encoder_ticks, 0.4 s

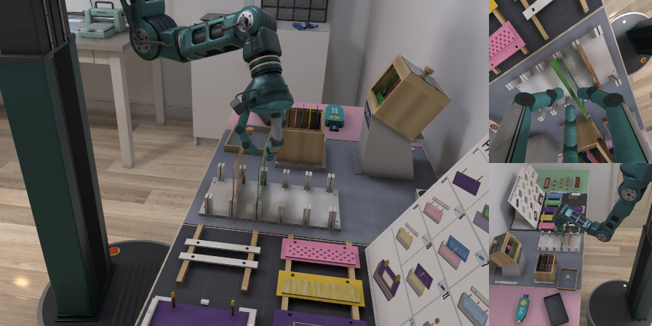R joints 33 12 98 -24 -77 -144, 410 -266 131, 0 0 -100, -33 94 0, 26, tips 0 -21 152, 18 11 153, -19 11 153. Torso joints 779. Base. Camera 331 -1049 535, 4 87 -49, 100 -3 3
2423,2187,3160,1777,1168,410,26,0,-21,152,18,11,153,-19,11,153,779,0,0,2048

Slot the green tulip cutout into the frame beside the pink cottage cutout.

2423,2182,3136,1774,1195,422,9,0,-14,152,10,5,153,-10,6,153,779,0,0,2048
